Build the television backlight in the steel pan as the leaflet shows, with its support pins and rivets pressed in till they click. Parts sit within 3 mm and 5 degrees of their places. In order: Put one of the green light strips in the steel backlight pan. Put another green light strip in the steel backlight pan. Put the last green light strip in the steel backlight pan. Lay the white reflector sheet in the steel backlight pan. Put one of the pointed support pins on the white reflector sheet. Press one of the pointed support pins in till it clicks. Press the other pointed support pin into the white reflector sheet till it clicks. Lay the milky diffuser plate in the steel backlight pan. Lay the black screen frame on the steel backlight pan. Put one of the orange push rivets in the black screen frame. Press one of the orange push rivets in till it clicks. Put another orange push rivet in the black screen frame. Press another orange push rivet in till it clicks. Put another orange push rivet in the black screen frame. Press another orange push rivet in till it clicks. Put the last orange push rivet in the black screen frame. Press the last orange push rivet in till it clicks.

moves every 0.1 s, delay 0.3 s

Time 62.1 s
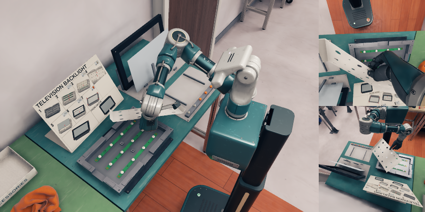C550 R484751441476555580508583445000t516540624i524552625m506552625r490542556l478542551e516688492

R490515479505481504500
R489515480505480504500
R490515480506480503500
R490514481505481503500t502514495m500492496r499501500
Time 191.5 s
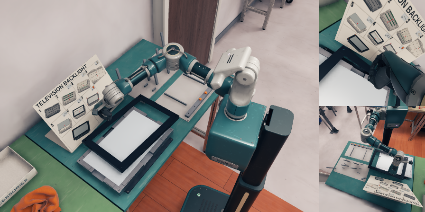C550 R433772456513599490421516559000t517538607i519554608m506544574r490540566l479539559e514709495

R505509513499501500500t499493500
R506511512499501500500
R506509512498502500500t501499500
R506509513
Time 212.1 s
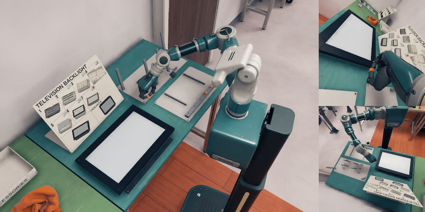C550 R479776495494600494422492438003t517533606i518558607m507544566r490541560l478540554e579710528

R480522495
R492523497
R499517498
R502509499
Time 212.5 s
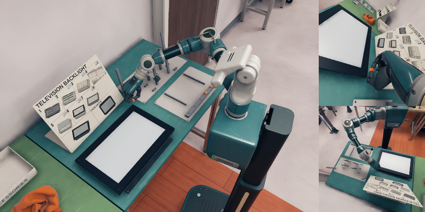C550 R461780492494600495422492438003t517533606i518558607m507544566r490541560l478540554e560710525

hold
Rt500502499
hold
hold
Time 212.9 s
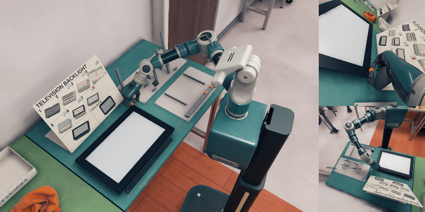C550 R460785491494600495422492438003t517533606i518558607m507544566r490541560l478540554e557714525

hold
hold
R501500498
hold
hold
R501500499
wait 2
R501502499
R501503499
R501504500
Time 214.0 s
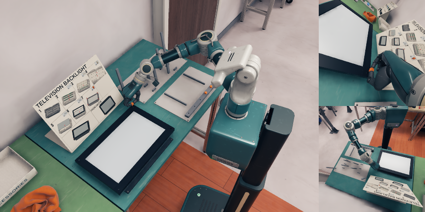C550 R461785491493600495422492438002t517534606i518558607m507544566r490541560l478540554e557714525

R501504500
R501505500
R501506499e498500500
R500506498e498499500
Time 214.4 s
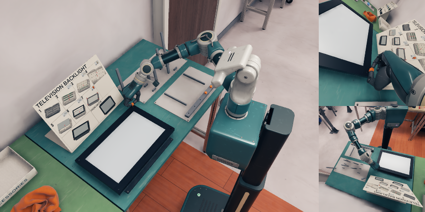C550 R461786492493600495422492438002t517534606i518558607m507544566r490541560l478540554e557714525

R500506498
hold
R501502499
hold
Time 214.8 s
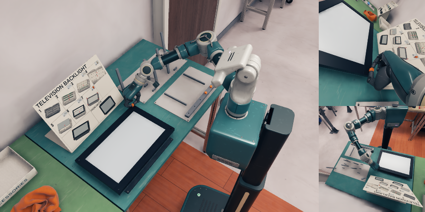C550 R461789492493600495422492438002t517534606i518558607m507544566r490541560l478540554e556715525

hold
R501502499t500504498i501494498
R500504499t501507496i502491496r500501499l500501499
R500506499t501508496m500500498r500501498l500501498
R501506498m500501498r500501497
R501506498m500501498l500500498
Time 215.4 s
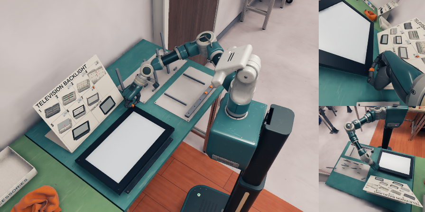C550 R461789492493600495422492438002t517534606i518558607m507544566r490541560l478540554e556715525

hold
Rm500500499
hold
R502504499
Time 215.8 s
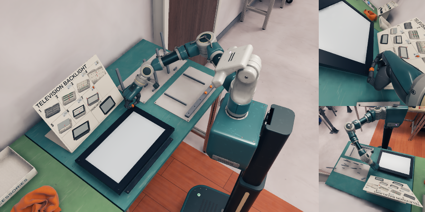C550 R461790492493600495422491438002t518534605i519558608m507545564r490543557l478541552e556716525

R502500499
R502496499
R501496499
R499497499
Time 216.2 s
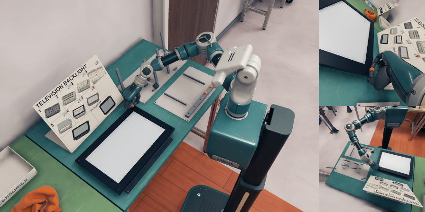C550 R460790492493600495422491438001t518535604i519558607m507545563r490543556l478541551e556716524

hold
hold
R501502499
R501505499
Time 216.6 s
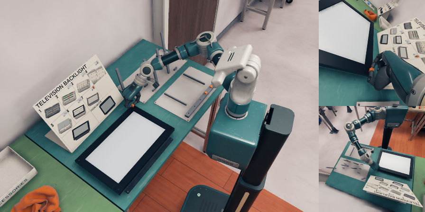C550 R461789492493600495422492438001t518535605i519558608m507545563r490543556l478541551e556715525

R500506499
R500506498
hold
hold
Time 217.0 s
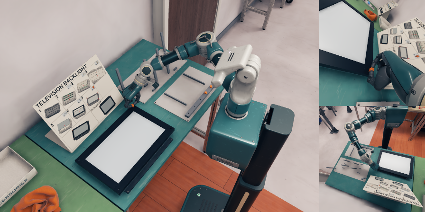C550 R461790492493600495422492438001t518535605i519558608m507545563r490543556l478541551e556716525

hold
R501499499
R501495498t501505499i501490495r499501499
R502495498
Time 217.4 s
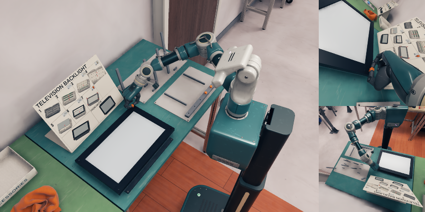C550 R460790492493600495422491438001t518535604i519558608m507545563r490543556l478541551e556716524

R503498497
hold
R502501498t501507496
R501502498
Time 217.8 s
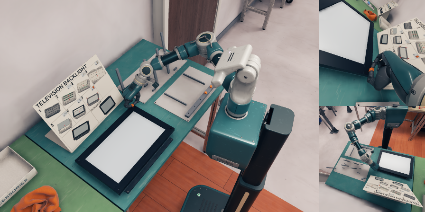C550 R460789492493600495422492438002t518535606i519557608m507545563r490543556l478541551e556716525

R501504498
R500506498
R500506499
hold
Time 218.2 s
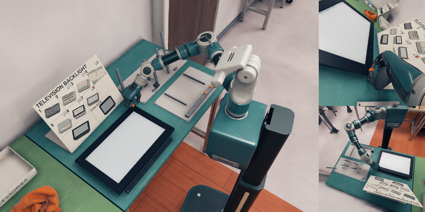C550 R461789492493600495422492438002t518534606i518557608m507545563r490543556l478541551e557716525

R501502499
hold
hold
hold
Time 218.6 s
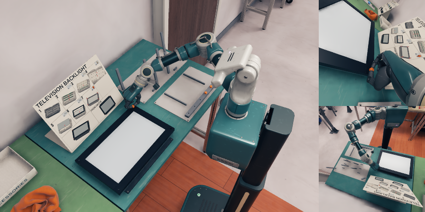C550 R461791492493600495422492438002t518534606i518557608m507545563r490543556l478541551e556717525

Rt500505497i501493496
Rt500502499i501498499
Rt500499500i500501500
Rt500498500i500501500
Rt500497500i499501500
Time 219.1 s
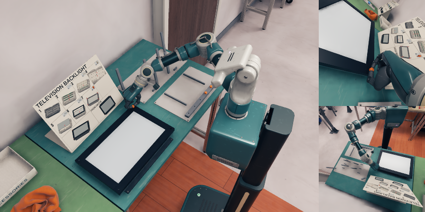C550 R461791492493600495422492438002t518534606i518557608m507545563r490543556l478541551e556717525

Rt500497500i500502500
Rt500495501i499506500m500500502r500499501l500499501
Rt499498500m500499505r500499502l501498503
Rm500500506r500498506l501498505
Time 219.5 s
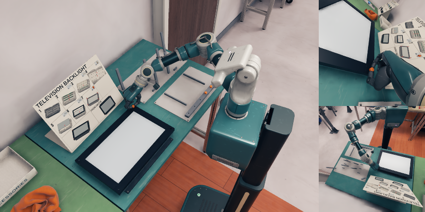C550 R461791492493600495422492438005t518532606i518559608m507545563r490543556l478541551e556717525

Rm500500506r500499504
R500499498t500500501m499500505r501497504
R500493498m499499504r500498504l501500502e499493500
R499488497m500499503r500499503
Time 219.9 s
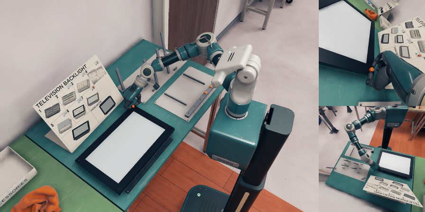C550 R461791492493600495422492438011t517529606i517565608m507544568r490542559l478539554e556717525

R494491494r500500502l500500502
R490500491m500500501r500501501l500500502
R491506492r500501501
R496510495r500501501
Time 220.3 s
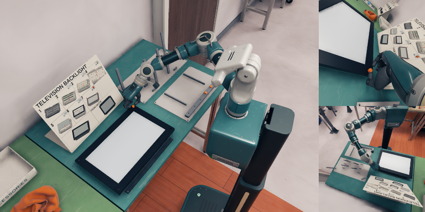C550 R461788492493600495422491438011t517529607i517566608m506543573r490539564l479539557e556714525

R501513498
R502516498t500500501
R501516498
hold
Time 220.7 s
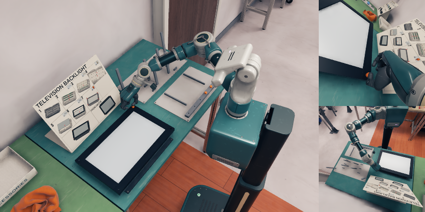C550 R458789489493600495422492438010t517529606i517566608m506543574r490540565l479539559e553715523

hold
R500502497t500497505
R501489497
R502473498t500497505
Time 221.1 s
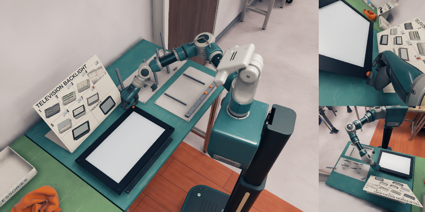C550 R458790490493600495422492438009t517531603i517566608m506543574r490540566l479539559e553716523

R509461500t500499502e515477504
R525465505t500501499
R540478510
R550491514
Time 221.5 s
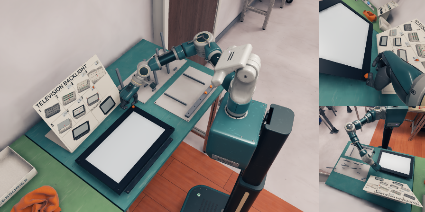C550 R457783489494600495422492438012t517528608i517566608m506543574r490540566l479539559e555711524

R552498515
R553501514
R553501514
R553500514
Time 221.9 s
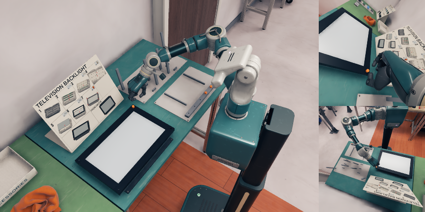C550 R471775493493600495422491438011t517529607i517566608m506543574r490540566l479539559e569709527

R553500515
R553501515
R553501515
R553501514
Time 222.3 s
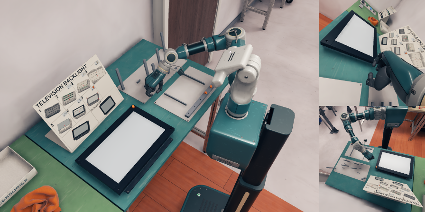C550 R493775500493600495422491438011t517529607i517566608m506543574r490540566l479539559e593712528

R553501514e550512476
R553501514e548515473
R553500515
R553500515
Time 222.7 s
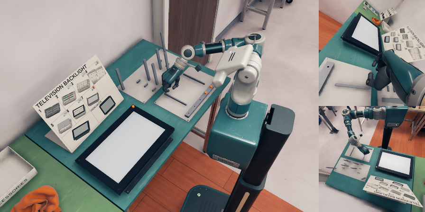C550 R515775507493600495422491438011t517529607i517566608m506543574r490540566l479539559e615716521

R553501515
R553501515
R551503515e528511470
R545510513
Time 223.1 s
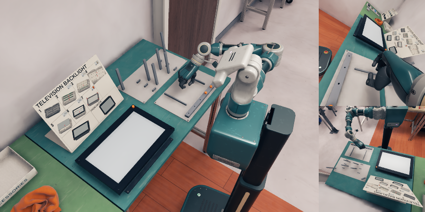C550 R536775514493600495422491438011t517529607i517566608m506543574r490540566l479539559e634722510

R535519511
R520528506
R507533502
R500531500
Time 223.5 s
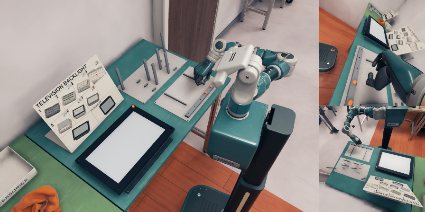C550 R559777520493600495422491438011t517529607i517566608m506543574r490540566l479539559e647726496

R499526500
R499516499
hold
hold
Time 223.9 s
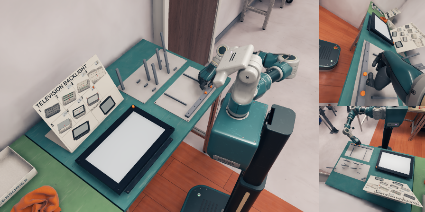C550 R562788522494600495422492438011t517529607i517566608m506543574r490540566l479539559e647726496

hold
hold
hold
hold
R498501500
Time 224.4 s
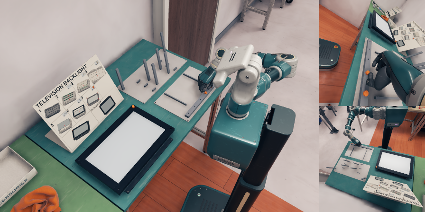C550 R562792522494600495422492438011t517529607i517566608m506543574r490540566l479539559e646726497

Re499505500
hold
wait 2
R500506499
R500512500
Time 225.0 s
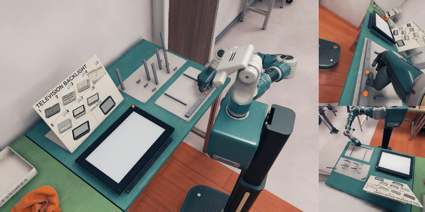C550 R562792522494600495422492438011t517529607i517566608m506543574r490540566l479539559e646727497

R500514500
R499513500
R499511499
R500509499
R500506499
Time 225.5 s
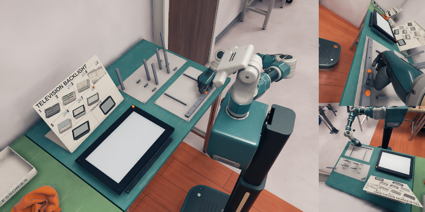C550 R562795522494600495422492438011t517529607i517566608m506543574r490540566l479539559e645728498

hold
hold
Rt500502501i500497500
Rt500504501i501495500
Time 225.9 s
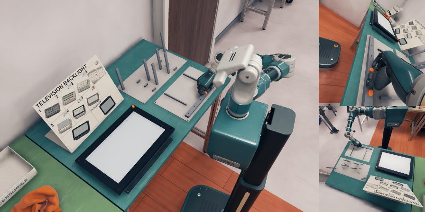C550 R562798522494600495422492438010t517529606i517566608m506543574r490540566l479539559e644728499

Ri501495500
Rt500503500i501494499
Ri500495499
Rt500502500i500495500
Rt500499500i500499499
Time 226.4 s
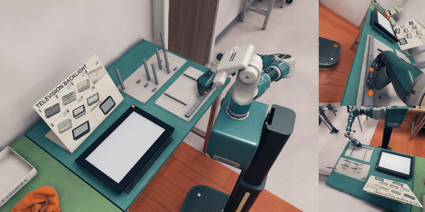C550 R562799522494600495422492438005t517532606i518561608m506543574r490540566l479539559e644728499

Rt501500499i501498498m500500497r500500497l500501498
Rl501500497
Rt501503500i501496499m500500497r500500497l501500497
Rm500500497r500500497l501500498
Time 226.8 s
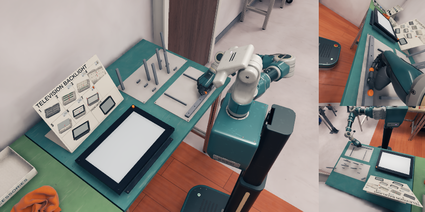C550 R562799522494600495422492438003t517533606i518558608m506543574r490540566l479539559e644728499

Rt500502500i500497499m500500497l500501498
Rm500500497r500501498
R500500498r500501498l500501498
R500494498
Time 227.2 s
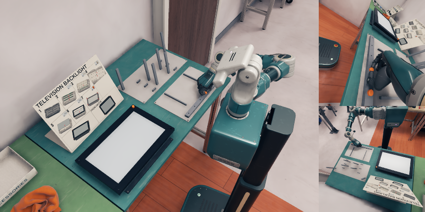C550 R562799522494600495422492438002t518533606i519558608m506543570r490540562l479539556e644728499

R499486499
R499475499
R499467499
R497460496
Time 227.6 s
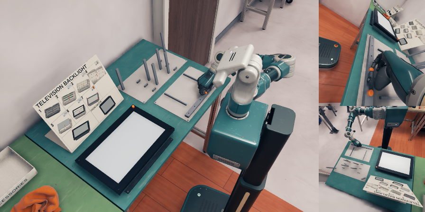C550 R562798522494600495422492438002t518534606i518558608m506543567r490541559l479541554e645728498

R494460491e503500496
R484470479
R473484467
R466494458
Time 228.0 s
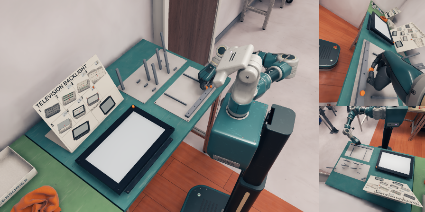C550 R561783521494600495422492438002t518534606i518558608m506543567r490541559l479541553e647726496

R464499456
R465501456500501500500e488495515
R465502456e482497519
R465501456e477494523
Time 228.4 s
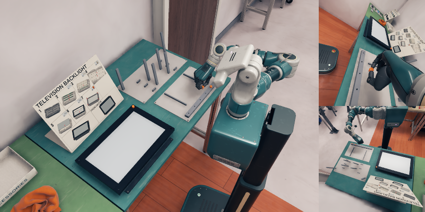C550 R553776510494600495422492438002t518534606i518558608m506543567r490541559l479541553e646725498

R464500456e471491527
R464501455e465491529
R464501455
R465501456
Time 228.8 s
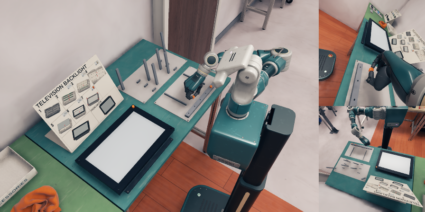C550 R538776492494600495422493438002t518534606i518558608m506543567r490541559l479541553e638722506

R465502456
R465502456
R466503458
R473511466
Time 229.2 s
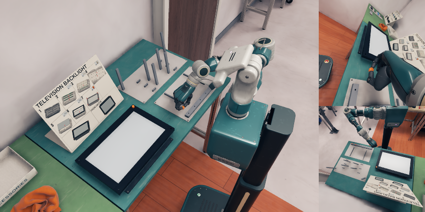C550 R524776474494600495422492438002t518534606i518558608m506543567r490541559l479541553e620717519

R482520477
R492525488
R498523495
R501514499
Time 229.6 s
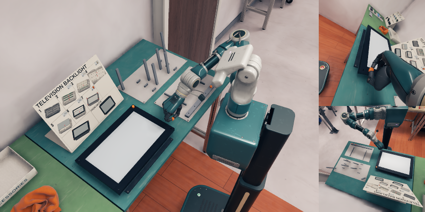C550 R511778458494600495422492438002t518534606i518558608m506543567r490541559l479541553e593714528

R501506499
hold
hold
hold
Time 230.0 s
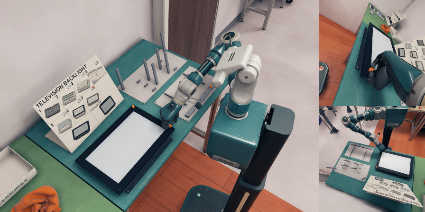C550 R509786455494600494422492438002t518534606i518558608m506543567r490541559l479541553e586717528

R501501499
R502502499
R503502499
R503503498
R502504498
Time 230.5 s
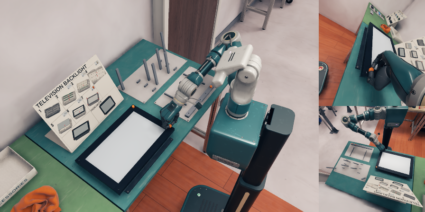C550 R509786456494600495422492438002t518534606i518558608m506543567r490541559l479541553e587717528

R501506498e499497500
R500507498
R500506498
hold
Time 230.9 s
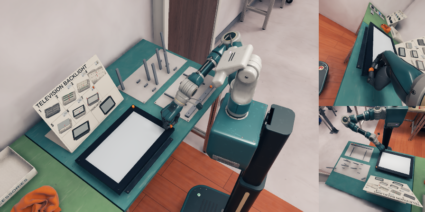C550 R510787456494600495422492438002t518534606i518558608m506543567r490541559l479541553e587717528

hold
hold
hold
hold
R501502498
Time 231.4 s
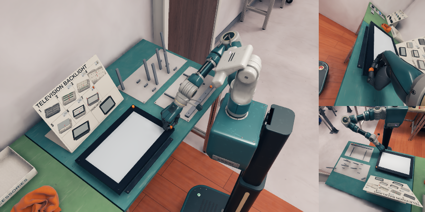C550 R510789455494600495422492438002t518534606i518558608m506543567r490541559l479541553e586717528

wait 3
R500503498t500504498i501494498m500501499
R500505498t500508496i501491496m500501498r499501499
R500506498i502491495m500501498r499501498l500501499
R500505498t501510496i502490495m500501497l500501498
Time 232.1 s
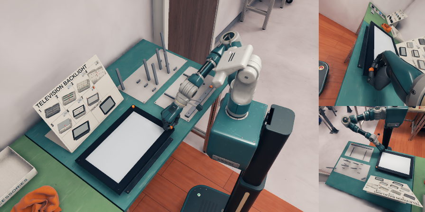C550 R510789455494600495422492438002t518534606i518558608m506543567r490541559l479541553e586717528

Rt501507497i502492496r500501498
R501502499t500504498i500495498r500501498
Rt501505497i501494497
Rt501506497i501493496
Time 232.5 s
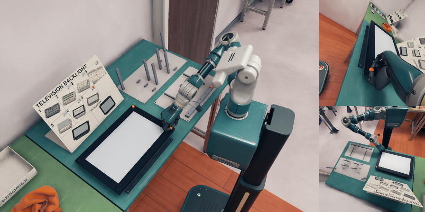C550 R510791455494600495422492438002t517534606i519557608m506545564r490542557l478542552e586718528

Rt500505498i501494497
Rt500502499i500498499
Rt500499500i500501500
Rt500498500i500501500
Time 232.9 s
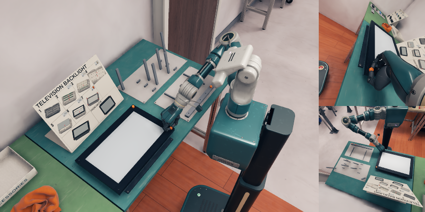C550 R510791455494600495422492438002t517534606i519558608m506545563r490543556l478542551e586718528

R500502498t500497501i500502500
Rt500497501i500502500
Rt500495501i499506500m500499502r500499502l500499501
Rt500494501m500499505l500500503
